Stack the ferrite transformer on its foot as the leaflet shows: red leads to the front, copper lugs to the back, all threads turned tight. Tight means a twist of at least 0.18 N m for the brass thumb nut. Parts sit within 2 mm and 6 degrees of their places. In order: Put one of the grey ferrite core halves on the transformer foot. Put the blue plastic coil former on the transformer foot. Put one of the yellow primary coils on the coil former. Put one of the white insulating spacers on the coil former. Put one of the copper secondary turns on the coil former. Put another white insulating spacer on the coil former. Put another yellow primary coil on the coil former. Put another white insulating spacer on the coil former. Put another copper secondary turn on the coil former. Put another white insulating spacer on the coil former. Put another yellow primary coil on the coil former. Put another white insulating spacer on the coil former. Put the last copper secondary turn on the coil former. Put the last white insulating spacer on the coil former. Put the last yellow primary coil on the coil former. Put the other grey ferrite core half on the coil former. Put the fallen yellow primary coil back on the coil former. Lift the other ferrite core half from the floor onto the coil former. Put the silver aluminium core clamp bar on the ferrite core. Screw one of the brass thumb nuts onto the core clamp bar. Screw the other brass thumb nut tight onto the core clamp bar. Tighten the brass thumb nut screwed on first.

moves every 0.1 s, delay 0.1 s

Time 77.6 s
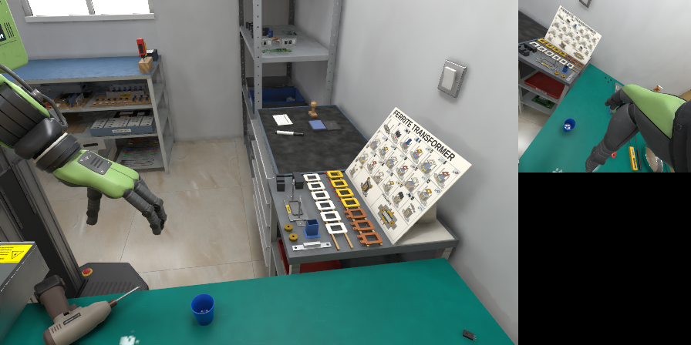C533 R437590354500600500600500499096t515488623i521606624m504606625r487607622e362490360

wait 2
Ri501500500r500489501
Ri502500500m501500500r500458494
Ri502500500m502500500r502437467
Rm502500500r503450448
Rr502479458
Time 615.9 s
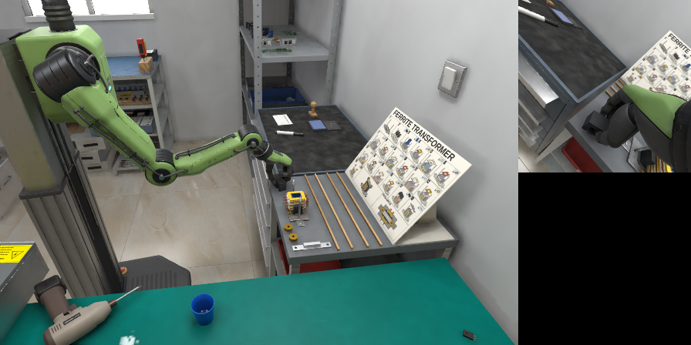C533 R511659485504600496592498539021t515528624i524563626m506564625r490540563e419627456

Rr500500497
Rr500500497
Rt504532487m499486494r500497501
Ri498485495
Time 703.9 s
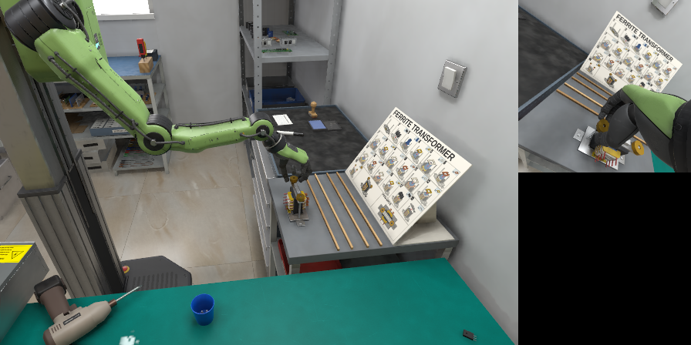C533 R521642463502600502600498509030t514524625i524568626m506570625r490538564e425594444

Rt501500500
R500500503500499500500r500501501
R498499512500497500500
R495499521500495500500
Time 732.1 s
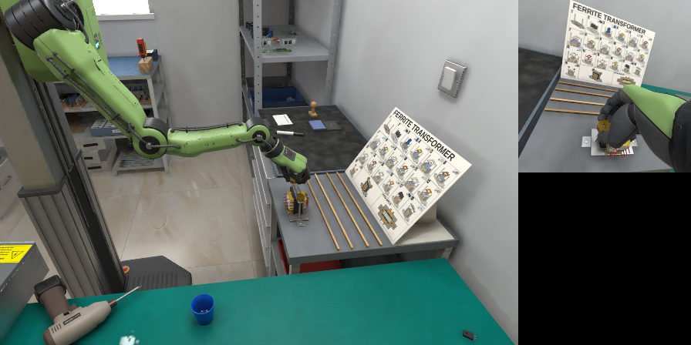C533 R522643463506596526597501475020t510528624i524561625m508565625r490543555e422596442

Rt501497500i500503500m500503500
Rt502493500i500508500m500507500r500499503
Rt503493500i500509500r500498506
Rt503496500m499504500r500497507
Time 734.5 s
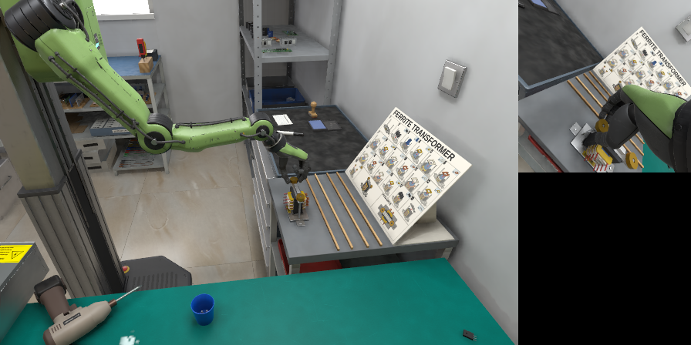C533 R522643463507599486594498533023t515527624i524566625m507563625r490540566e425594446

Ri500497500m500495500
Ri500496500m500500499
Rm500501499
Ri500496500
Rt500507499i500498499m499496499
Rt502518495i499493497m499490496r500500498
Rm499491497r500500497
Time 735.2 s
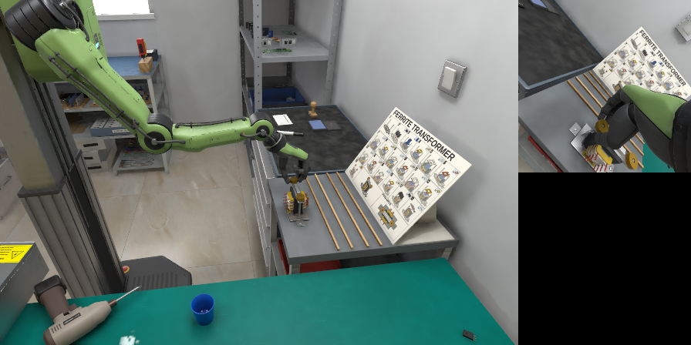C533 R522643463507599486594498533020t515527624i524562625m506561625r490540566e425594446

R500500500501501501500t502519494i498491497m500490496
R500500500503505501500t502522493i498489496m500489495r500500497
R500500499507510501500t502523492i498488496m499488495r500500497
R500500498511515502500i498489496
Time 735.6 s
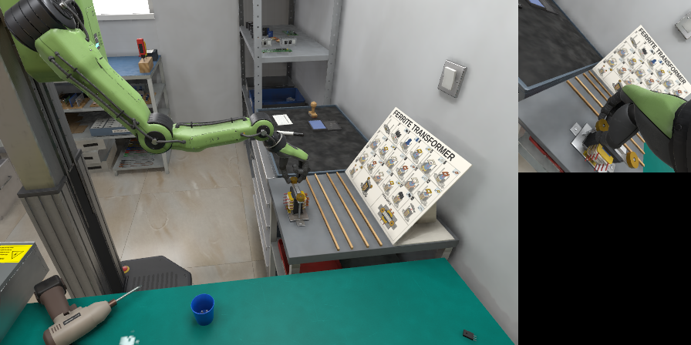C533 R522643463505599489596498528018t514528624i524561624m507561625r490540562e425594445

R500500498513519502500t504524492r500501497
R500500497515521502500t505527490i498488496m500485493
R500500496515521502500t506530488i498487495m500483492r500501497
R499501496514520501500t507533486i498487495m499481491
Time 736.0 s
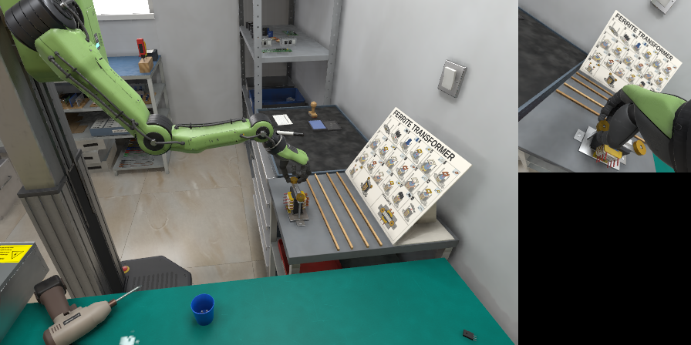C533 R522643463502600508600498500016t512529623i523559624m506562625r490541558e424594444

R499501496513518500500t509533486r500501498
R499501496510514500500
R499501497506509500500t512532486m501480490r500501499
R500501497503505500500
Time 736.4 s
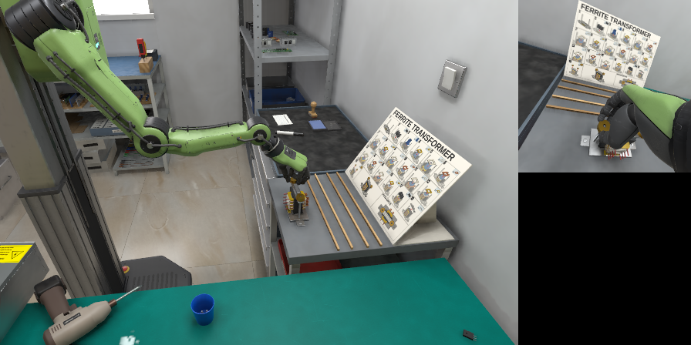C533 R522643463505597524597500477015t509531623i524558624m504562625r490542556e422596442

hold
R500500499t512531487i496486494r500501500
hold
Rt510524491i497489495m498484492
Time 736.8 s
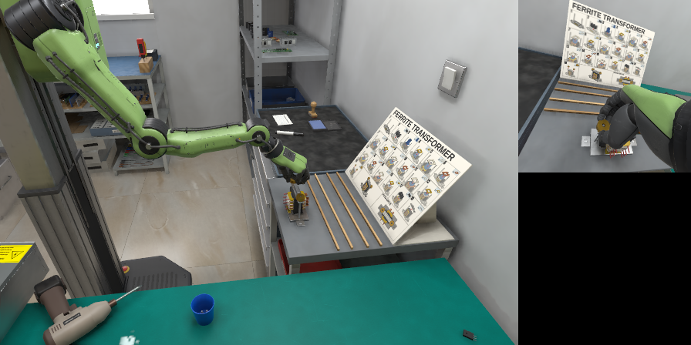C533 R522643462506596526597501475015t510531623i525559625m507562625r490543556e422596442

Rt503509498i499496499m499494498
Rt500499500i500501500m500501500r500499500
Rt500498500i500502500m501502500
Rt501497500i500503500m501503500
Rt501497500i500503500m501504500
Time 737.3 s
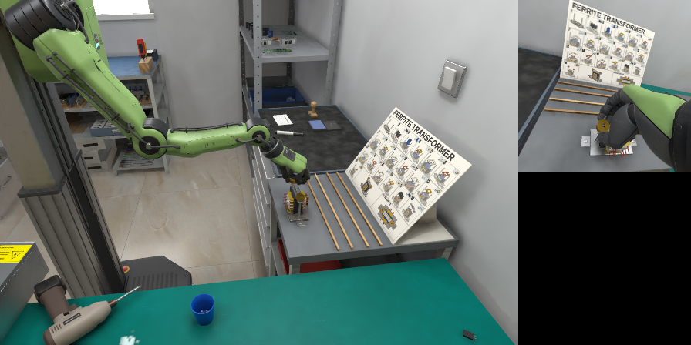C533 R522643462506596526597501475020t510528623i525562625m507564625r490543556e422596442

Rt503492501i500509500m500508500r500499504
R500500500500500500500t503495501i499508500m499506500r500499505
Rt503497501r500499505
Rr500499506
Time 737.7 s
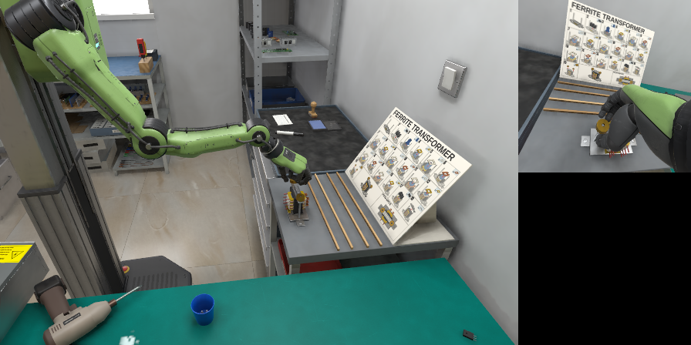C533 R521643462506596526597501474034t513522624i525571625m507571625r490541560e422596442

R500499501499499500500r500499505
R499500502496494500500t501500500
R499500503491487499500
R498501504486480498500r500500501
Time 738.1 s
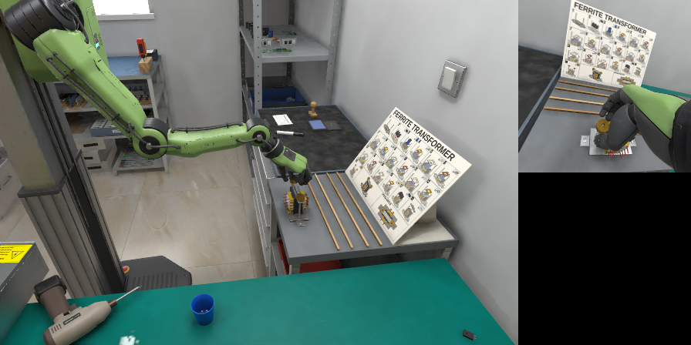C533 R521643462504598522598500480035t514522624i524571625m507572625r490540565e422595443

R498501504482475498500
R499501504480473497500
R500500503480473497500
R500499503482475497500
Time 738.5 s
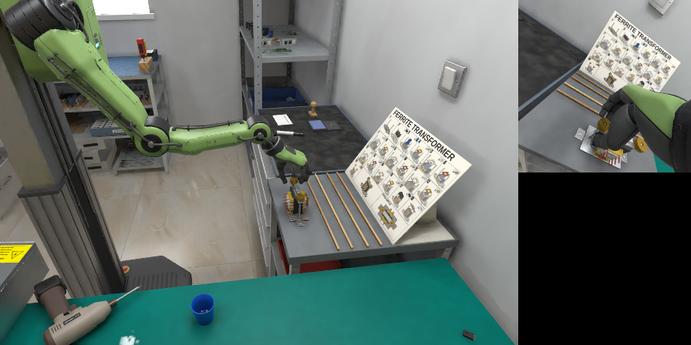C533 R521644463505600496598496518035t515522624i524571625m507572625r490540566e423595445

R500498503484478498500
R501499502488483498500
R501499501492489498500
R500500500496495499500
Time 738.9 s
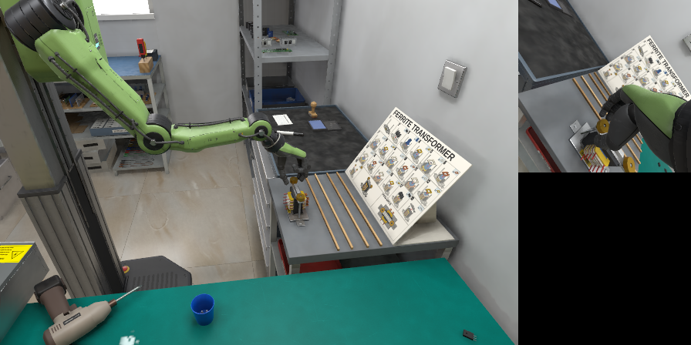C533 R521643463512597477589500546035t515522624i524571625m507572625r490540566e424594446

hold
hold
R500500500500500500500
Rt500504500i500497500m500496500
Rt500505500i500496500m500495500
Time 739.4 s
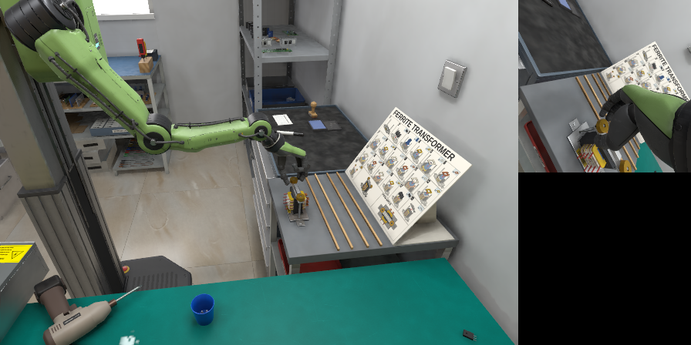C533 R521643463514596476587500549034t515522624i524571625m507571625r490540566e424594446

Ri500496500m500495500
Rt500504500i500496500m500495500
Rt500504500i500496500m500495500
Ri500496500m500495500
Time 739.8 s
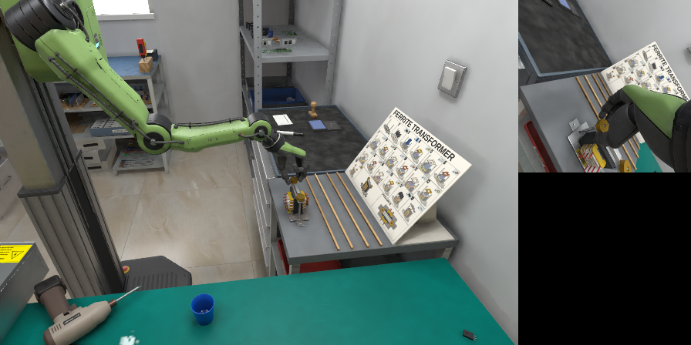C533 R521643463514596476587500549022t515527624i524565625m507564625r490540566e424594446

Rt500499500i500496500m500495500
Ri500496500m500499500
Rt501508498i499497499m499496498
Rt503526492i498490496m499488494r500500497
Rt505538484i497483493m499482491
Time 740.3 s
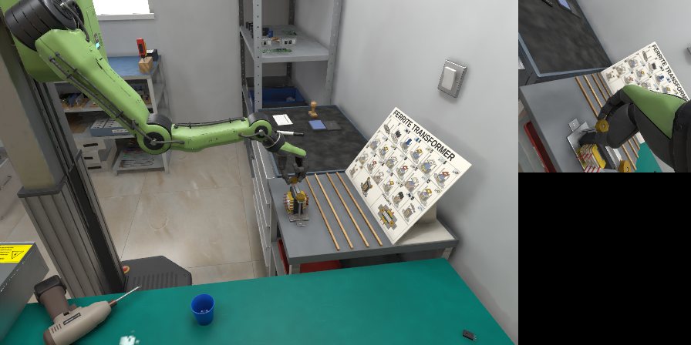C533 R522643463514596476587500549019t515528624i524562625m506561625r490540566e424594446

Rt504530488i498486495m499486493r500500497
R500499501t504530488i497485495m499485493r500500497
R500499501503504501500t504531487i497484494m499484493
R501499500506508502500r500500497
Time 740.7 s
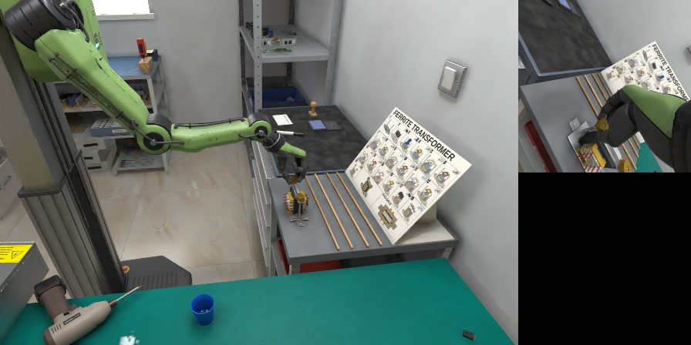C533 R521643463513596476588500548016t514530624i524562625m506561625r490540562e424594446

R501499499509512503500t505536484i497482493m498482491r500501497
R501499499511516503500t507539480i496481492m498480489
R501499498512518503500t508541479i496480492m499479489r500501497
R501498498513519503500t510540479i497480491m503481490
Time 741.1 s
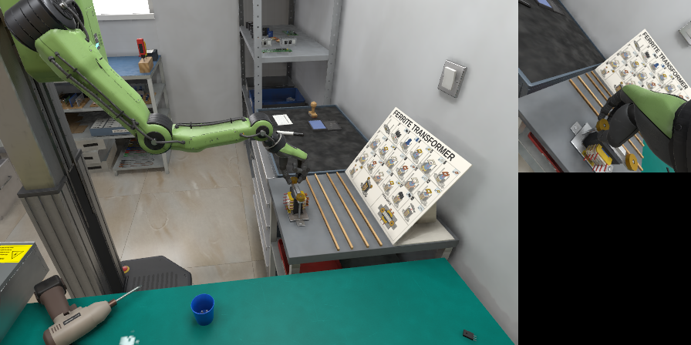C533 R521643463505599488595499530012t511532623i523562625m501556623r490541558e425594445

R502498498513519502500t511539480i497478490m504485492r500501498
R501499500513519502500
R500499501513519501500
R500499501513518500500t515535481i491479490m502488493r500501500
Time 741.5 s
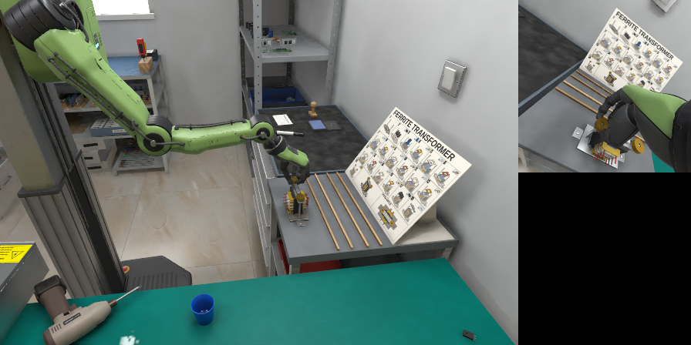C533 R521643461501600504600499505007t508535622i529560624m503554623r490542556e425594444

R501498501512516499500i490478489
R502498500510514500500t519532483i490477489
R501499500508511500500
R501499500506508499500t522533482i494476488
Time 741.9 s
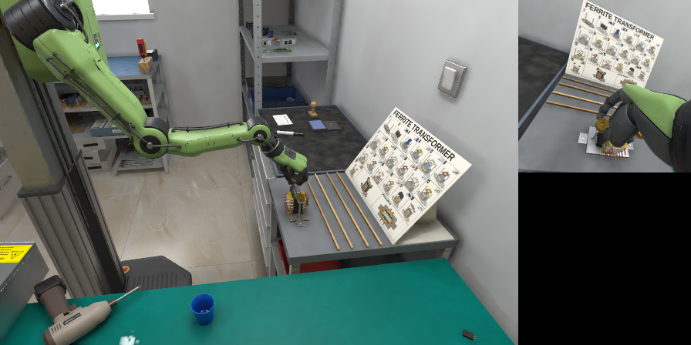C533 R521643462504598522598501480005t503538621i524562625m502554622r490543556e423595442

R500500502504505500500t517535482i498477491m503485493
R499500502
Rm502484492
Rt516524487i491484493
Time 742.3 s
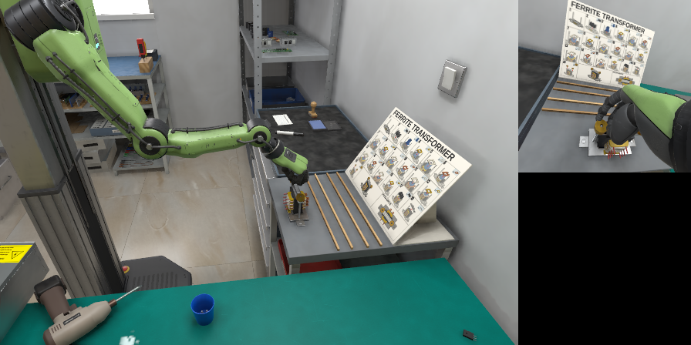C533 R522643461506597526597501474000t503549617i530554624m504553622r490543556e423595442

hold
Rt514514494i492490495m500490495r500499501
Rt509493503i495501498m501504499r500498506
Rt505475507i497512500m501516502r500499507
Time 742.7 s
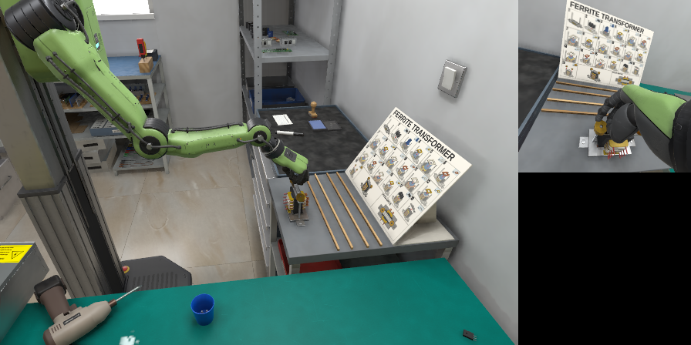C533 R522642461506596526597501474000t502550617i527557625m505555624r490543557e423595442

Rt505473507i499514500m501516501r500499506
Rt508471507i500513501m501515502r500499505
Rt515479504i499506501m501507501
Rt509495501i499501500m500501500
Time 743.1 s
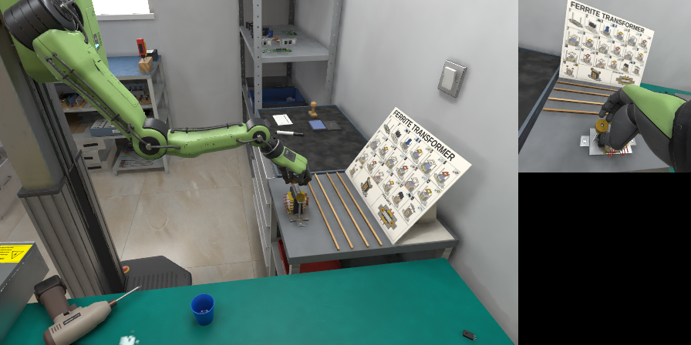C533 R521643462506596526597501474032t507525623i525571625m506571625r490541564e422595442

Rt504502500m500499500
R500500499t500505500
R500500500499499500500t499503500
R499500502496494499500
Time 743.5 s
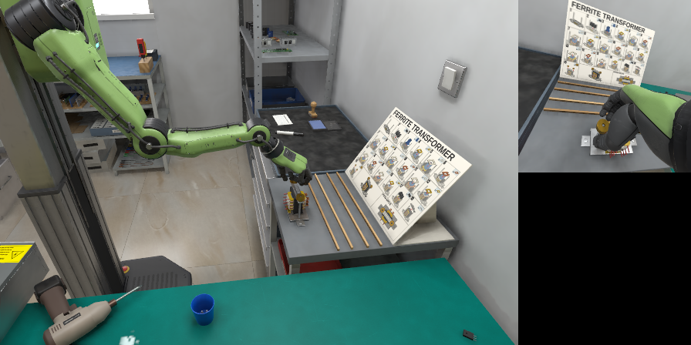C533 R522643462505596526597501474037t516520625i524572625m506572625r490540566e422595442

R499500503491488499500
R498501503486481498500
R498501504483476498500
R499501504481473497500
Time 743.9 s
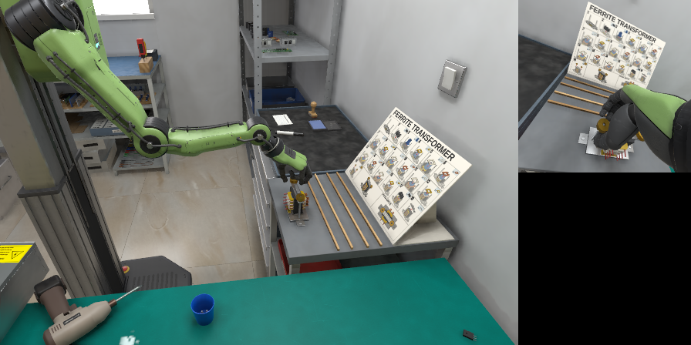C533 R521643463504599511600497496036t515521625i524572625m506572625r490540566e423595444

R500499504480473497500
R500499503481474497500
R500499503483477497500
R501499502487483498500
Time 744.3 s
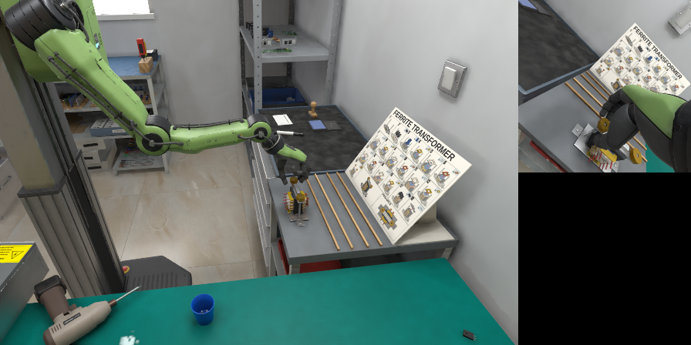C533 R521643463509598484593497536036t515521625i524572625m506572625r490540566e423595446

R501499501492489499500
R500499501496494499500
hold
R500500500
